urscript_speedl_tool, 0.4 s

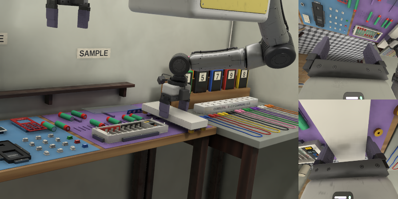R 118 364 1434, -3 100 3, 74 0 67, 84. L -225 73 1201, 0 100 0, 68 0 73, 94. Base. Camera 405, 2 22 98, 100 -9 0

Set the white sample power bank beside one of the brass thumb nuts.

speedl(in_tool([-0.001, 0.001, 0.014, 0.00, 0.00, 0.00]), a=5) # right
rq_move(55) # right
speedl(in_tool([0.000, 0.000, 0.000, 0.00, 0.00, 0.00]), a=5) # left
rq_move(0) # left
set_base([0.000, 0.000, 0.000])
